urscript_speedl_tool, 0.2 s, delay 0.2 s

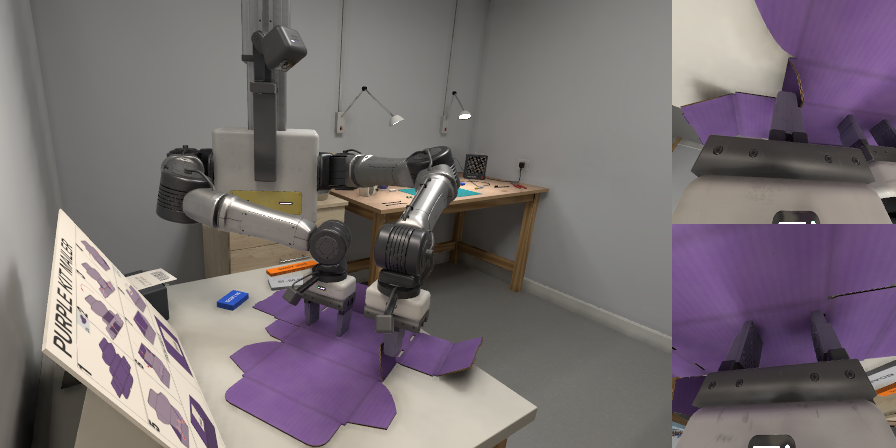R 1 422 710, 0 100 0, -86 0 50, 62. L 114 385 583, 0 100 0, -87 0 50, 0. Base. Camera 437, 1 29 96, 100 -4 0

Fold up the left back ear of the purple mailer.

speedl(in_tool([0.000, 0.000, 0.000, 0.00, 0.00, 0.00]), a=5) # right
rq_move(87) # right
speedl(in_tool([0.000, 0.036, 0.056, 0.00, 0.00, 0.00]), a=5) # left
rq_move(255) # left
set_base([0.000, 0.000, 0.00])
